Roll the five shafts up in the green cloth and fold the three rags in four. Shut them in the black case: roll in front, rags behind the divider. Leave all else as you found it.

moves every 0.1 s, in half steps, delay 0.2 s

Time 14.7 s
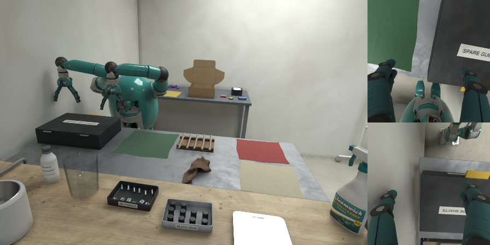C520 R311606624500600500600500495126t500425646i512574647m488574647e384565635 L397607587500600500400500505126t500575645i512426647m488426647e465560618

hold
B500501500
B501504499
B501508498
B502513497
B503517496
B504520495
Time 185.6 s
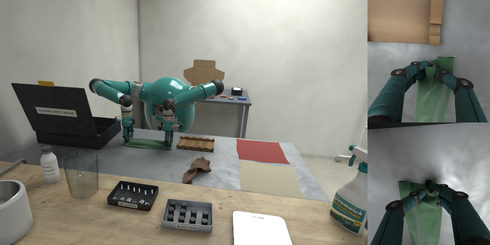C520 R420649569500600500517500599007t500485646i512508647m488510648e364581618 L480649558500600499482499402009t500516646i512494647m488485647e546571587

Ri500495500 Lm500507499
Rm500496498 Lt500499500i500501500m500502499
Rt500506498i500497498m500493498 Lt500495498i500503498m500505498
Rt500509497i500495497m500491497 Lt500491497i500505497m500507497
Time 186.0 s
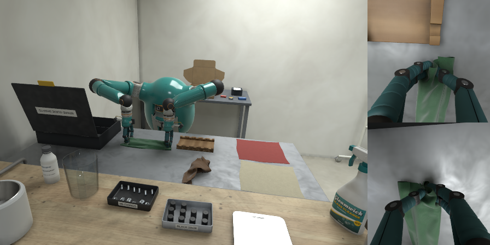C520 R420649569500600500517500599006t500484646i512504648m488510648e364581618 L480649558500600499482499402006t500516646i512498647m488488648e546571587

Rt500511496i500494496m500490496 Lt500490497i500506497m500509497
Ri500494497m500490496 Lt500492497m500508497
hold
hold
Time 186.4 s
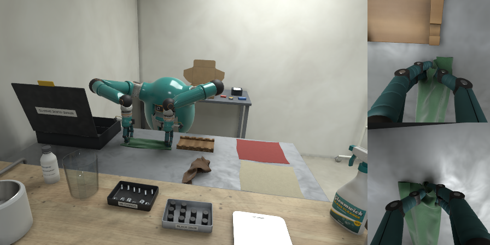C520 R420649569500600500517500599003t500486646i512504647m488509648e364581618 L480649558500600499482499402002t500513645i512499646m488490647e546571587

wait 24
Rt500514494i500490495m500487494 Lt500488495i500509496m500510496
Rt500519491i500486493m500483492 Lt500483492i500514493m500515494
Rm500482492 Lt500483492
Rt500519491 Lt500483492m500514494
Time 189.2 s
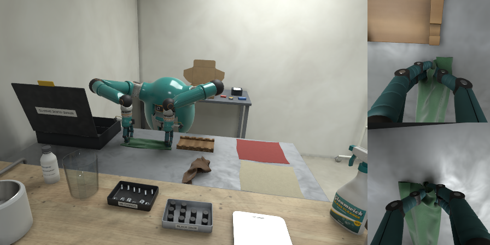C520 R420649569500600500517500599002t500487645i512504646m488507647e364581618 L480649558500600499482499402000t500512645i512499646m488491646e546571587

Ri500486493
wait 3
R499502498 L502502499
R500498500 L500498497
R500492500 L499492498m500513494
R502488499 L497488500
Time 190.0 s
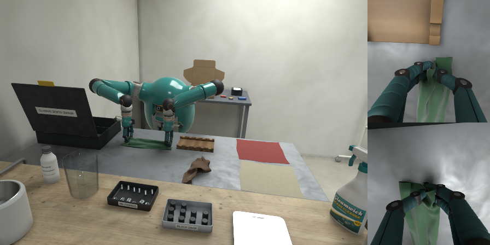C520 R420649569500600500517500599000t500488645i512504646m488506647e364581618 L480649558500600499482499402000t500512645i512499646m488492646e546571587

R502488499i500485493 L497486500
R503488500 L497486500
R503486500 L497488500
R503486498 L496488501
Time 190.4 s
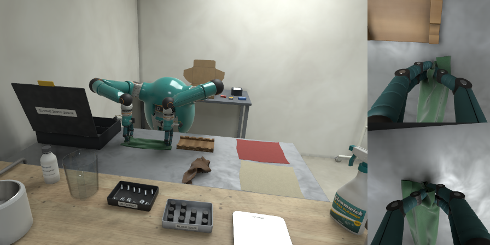C520 R420646569500600500517500599000t500488645i512504647m488505647e364580618 L479647558500600500483500402000t500512645i512499646m488494645e546570588

R504486499e506486501 L496486501
R504486499 L497484502e495488504
R503484500 L498484501e495486504
R503484500 L496484501i500514493
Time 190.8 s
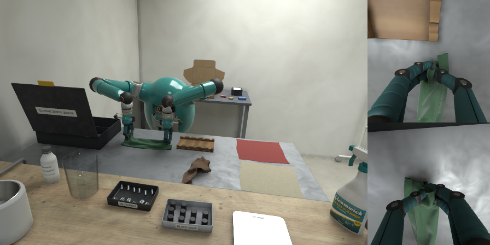C520 R421644569500600500517500599000t500488645i512504647m488505647e365578618 L478645558500600500483500402000t500512645i512499646m488494645e545568588

R504486499 L496484501t500483492
R504486499 L497484502
R504484499 L498484501i500515493
R503484500 L498484501m500509496
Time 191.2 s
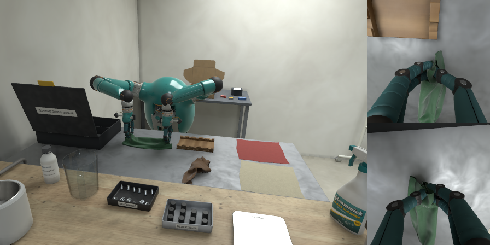C520 R421641569500600500517500599000t500489645i512504647m488504646e366576618 L478642558500600500483500402000t500512645i512499646m488497644e545567589

R503486500 L496486501
R503488500 L496488501t500483492i500515492
R503490500 L497488502
R502490499 L498488501
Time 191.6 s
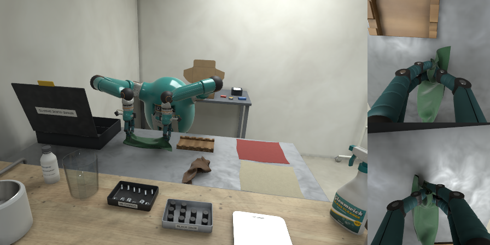C520 R422638569500600500517500599000t500489645i512504647m488503646e367575618 L477639559500600500483500401000t500511645i512499647m488497644e544566589

R500492500m500487493 Li500516492m500509496
hold
hold
Lt500482491
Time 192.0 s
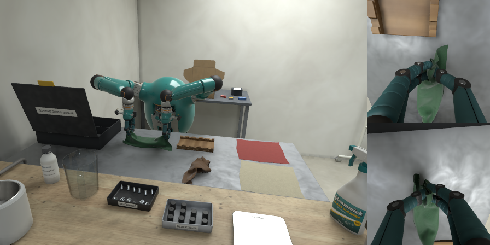C520 R422637568500600500517500599000t500490645i512504647m488503646e367575618 L477638559500600500483500401000t500511645i512499647m488497644e544565589

hold
hold
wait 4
R501492504 L502492506
R502486509 L503486510
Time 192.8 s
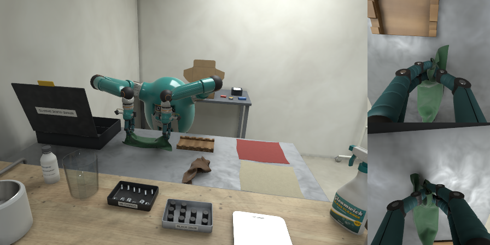C520 R422637568500600500517500599000t500490645i512504647m488503646e367575618 L477638559500600500483500401000t500511645i512499647m488497644e544565589

R503480513 L501480512
R503478513 L501478514
R503478513 L501478514
R502478516 L502478516
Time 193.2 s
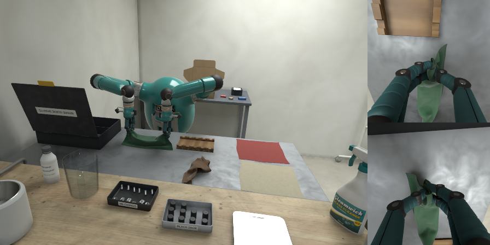C520 R423634571500600500517500599000t500490645i512504647m488503646e366574619 L477635561500600500483500402000t500511645i512499647m488497644e545564590

R502478516 L504478515
R503478513 L504476515
R503478513 L502478516
R503480513 L501480514
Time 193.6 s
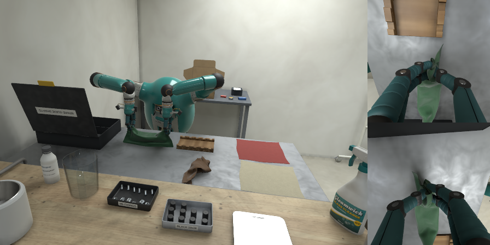C520 R423630574500600500517500599000t500490645i512504647m488503646e366572621 L478630564500600500483500401000t500511645i512499647m488497644e547562592

R501482512 L501482512
R502486509 L502486509
R502490506 L502490506
R500494503
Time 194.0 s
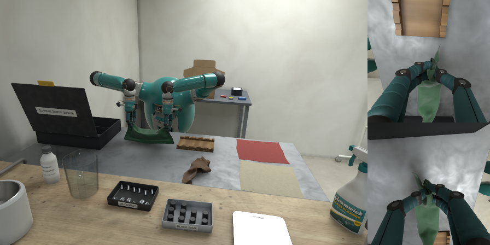C520 R424627576500600500517500599000t500490645i512504647m488503646e365570622 L478627566500600500483500401000t500511645i512499647m488497644e548560593

hold
hold
hold
hold
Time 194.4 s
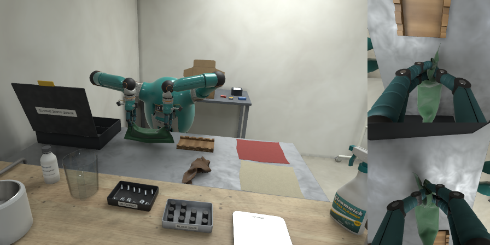C520 R424626576500600500517500599000t500490645i512504647m488503646e365570622 L478627567500600500483500401000t500511645i512499647m488497644e548560593

hold
hold
hold
hold
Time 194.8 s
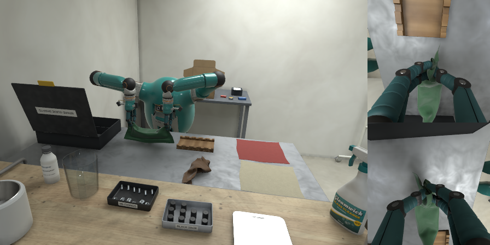C520 R424626576500600500517500599000t500490645i512504647m488503646e365570622 L478627567500600500483500401000t500511645i512499647m488497644e548560593

R494486505 L491486505501500502500
R485472510 L485472510
R477462513 L479462512500500503500
R475458514 L477458513500500503500
R475456514 L475456514501500504500
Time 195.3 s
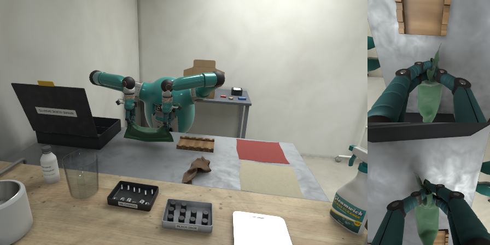C520 R422623577500600500517500599000t500490645i512503647m488503646e363568624 L476623568499600500483500401000t500511645i512499647m488497644e546558593

R474456515 L474456515501500504500e485478510
R470460516 L472460517501500504500e482478509
R470462516 L468462517501500504500
R468468517 L468470517501500504500
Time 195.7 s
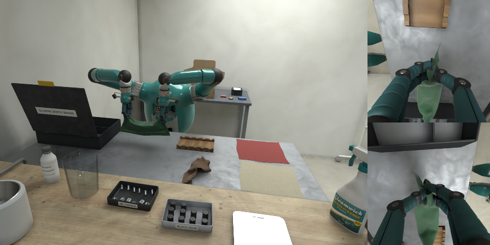C520 R416615580500600500517500599000t500490645i512503647m488503646e359566629 L470615571496600501483500401000t500511645i512499647m488497644e543554595

R465476517 L465476517501500504500
R461484518 L462482520501500504500
R458488520 L458488520501500507500
R451490525 L453490524501500507500
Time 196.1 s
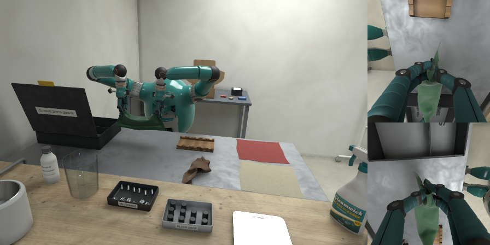C520 R409609584500600500517500599000t500490645i512503647m488503646e355565635 L463609574493600502483500402000t500511645i512499647m488497644e538552595

R449490525500500503500 L450490524501500507500
R443490527 L444490526501500507500
R440492527e471502548 L443492527502500509500
R437492526501500502500 L438492528502500509500
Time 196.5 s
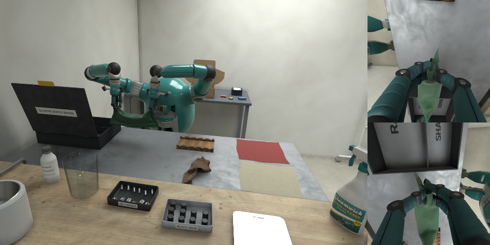C520 R398607589499600500517500599000t500490645i512503647m488503646e348566643 L452608579489599502483500401000t500511645i512499647m488497644e531551595

R438492528 L438492528502500509500e457492506
R435494528500500503500 L437492526500500510500
R437494526500500503500 L437494526500500510500
R439494525 L439496525501500507500
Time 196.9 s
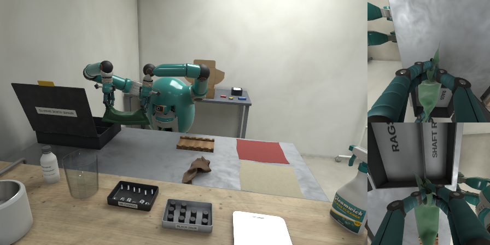C520 R385606595499600500517500599000t500490645i512503647m488503646e342568654 L439607585483598503483500401000t500511645i512499647m488497645e522550596

R442496523501500502500 L442496523501500507500
R440496521 L442496523502500509500
R442496520500500503500 L445496520502500509500
R444498519 L445500518501500507500
